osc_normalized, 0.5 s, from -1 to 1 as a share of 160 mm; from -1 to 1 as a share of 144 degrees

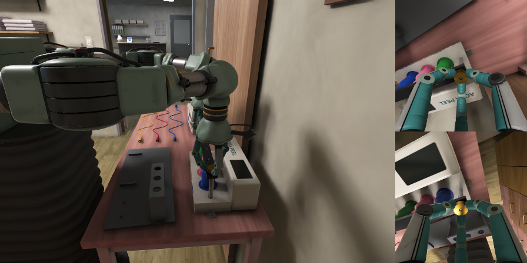R 612 -126 146, 0 0 -100, -77 -63 0, 21, tips 0 -19 146, 16 8 145, -15 9 146. L 613 130 146, 0 0 -100, -12 99 0, 21, tips 0 18 146, 16 -10 146, -16 -8 146. Base. Camera 528 -599 475, 8 91 -42, 100 -8 2

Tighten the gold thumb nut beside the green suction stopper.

[0.002, -0.001, -0.001, 0.000, 0.000, -0.406, 0.92, 0.000, 0.000, 0.000, -0.002, 0.001, 0.000, -0.001, -0.006, 0.000, 0.002, -0.001, -0.001, -0.001, 0.001, -0.387, 0.92, 0.000, -0.013, -0.006, -0.017, 0.009, -0.019, 0.019, 0.011, -0.018, 0.000, 0.000, 0.000]
